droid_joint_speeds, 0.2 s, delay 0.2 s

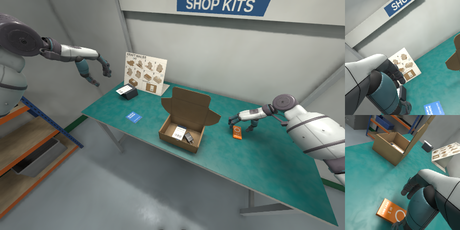R joints 36 55 -12 95 89 -79 -61, 617 -429 860, 1 0 -100, 33 95 1, 76, tips 22 10 153, 29 106 154, 6 106 154. L joints 62 62 -18 118 70 -76 13, 675 331 1175, 17 -7 -98, -89 42 -18, 48, tips 21 -24 153, 30 -92 155, 6 -92 155. Torso joints 492. Base. Head 0 48. Camera 185 0 1457, 67 0 -74, 0 -100 0

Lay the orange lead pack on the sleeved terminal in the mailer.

[0.00, -0.05, -0.03, -0.07, -0.03, 0.03, -0.06, 0.36, 0.000, 0.000, 0.000, 0.000, 0.000, 0.000, 0.000, 0.000, 0.000, 0.00, -0.01, -0.01, -0.01, 0.00, 0.00, 0.00, 0.60, 0.000, 0.000, 0.000, 0.000, 0.000, 0.000, 0.000, 0.000, 0.000, 0.000, 0.000, 0.000, 0.00, 0.00, 0.00]
